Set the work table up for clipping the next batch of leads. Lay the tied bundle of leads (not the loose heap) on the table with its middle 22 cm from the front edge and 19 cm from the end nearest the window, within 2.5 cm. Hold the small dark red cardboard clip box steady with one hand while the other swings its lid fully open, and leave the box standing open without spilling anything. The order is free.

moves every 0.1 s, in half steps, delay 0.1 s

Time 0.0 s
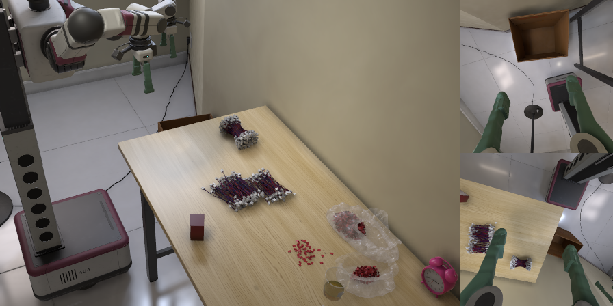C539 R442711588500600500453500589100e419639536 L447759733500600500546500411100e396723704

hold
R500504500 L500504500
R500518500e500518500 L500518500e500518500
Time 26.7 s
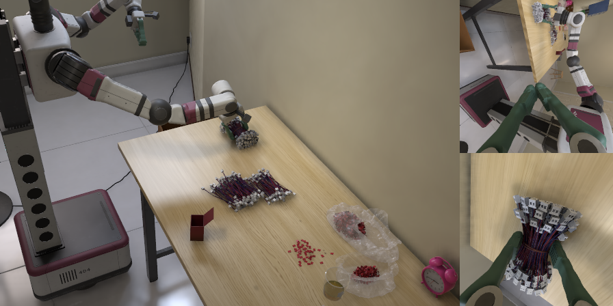C539 R523784627531593520422537450049e454736585 L425739709531549418531414460000e353739738

hold
R499500499500500500493
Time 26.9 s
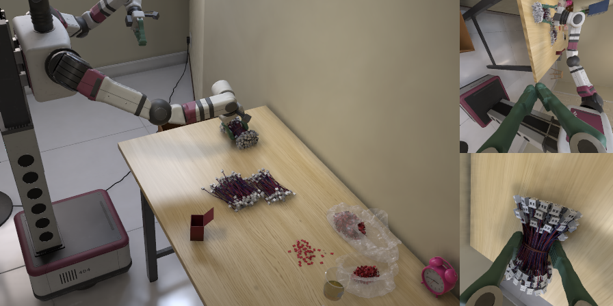C539 R523784627531593520422537450049e454736585 L425739708531549418531414460000e353739738

R499500499500500500504
R500500500
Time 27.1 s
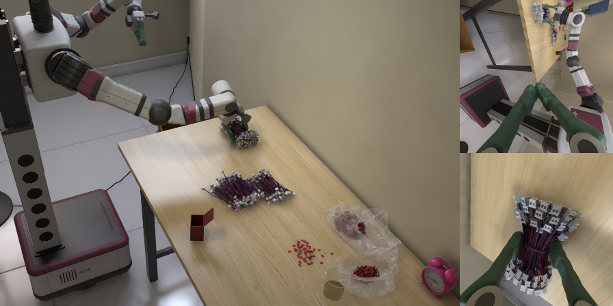C539 R523784627532593521422538450048e454736585 L425739708531549418531414460000e353739738

hold
hold
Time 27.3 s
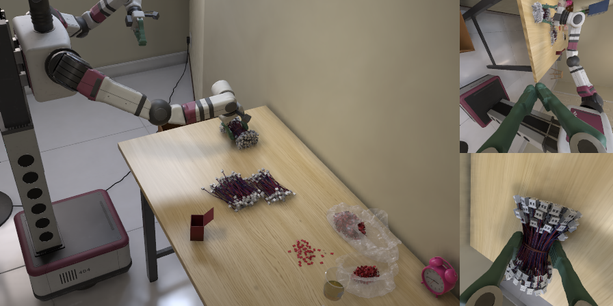C539 R523784627531593520422538450048e454736585 L425739708531549418531414460000e353739738

hold
hold
R496476496
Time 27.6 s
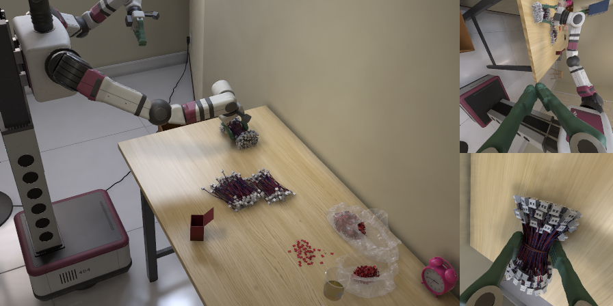C539 R523784627531593520422537450048e454736585 L425739708531549418531414460000e353739738

R486454488
R462454470
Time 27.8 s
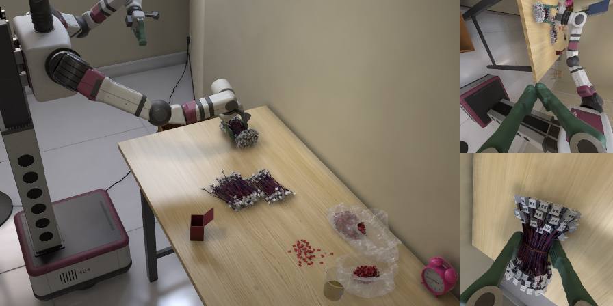C539 R523781627532593520422538450048e454736585 L425739709530549418531414460000e353739738

R436468450
R421484439
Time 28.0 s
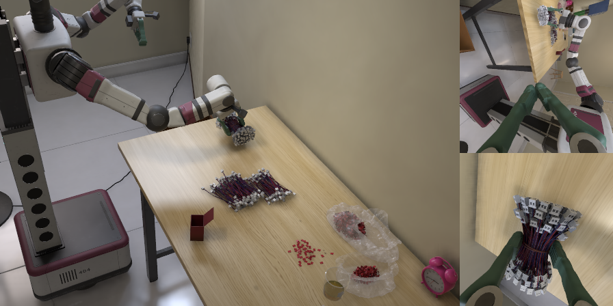C539 R518777623532593520422538450048e453738580 L425740709530549418531414460000e353739738

R417494435
R417500435
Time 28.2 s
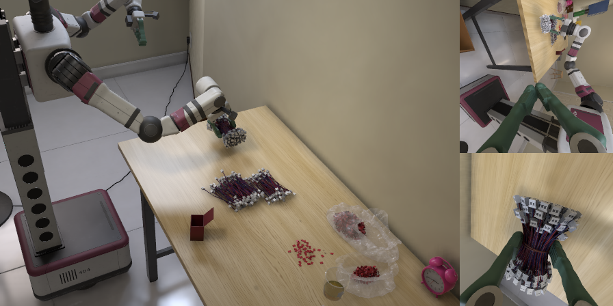C539 R509775616532592520422538450048e449742570 L425739708530549418531414460000e353739738

R415500436
R415500436
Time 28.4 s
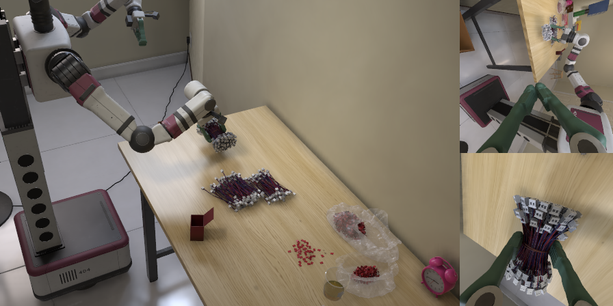C539 R500775609532592520422538450048e444745560 L425739708530549418531414460000e353739738

R420504438
R439522453
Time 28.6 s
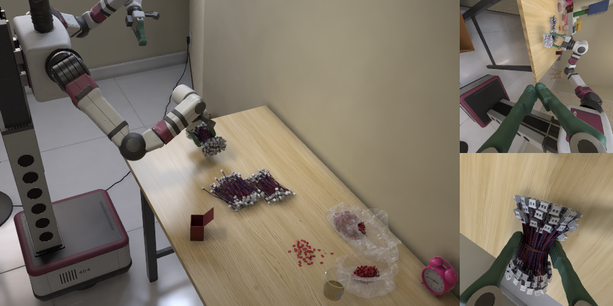C539 R491776602532592520422538450048e438744550 L425739708530549418531414460000e353739738

R459540470
R481540485
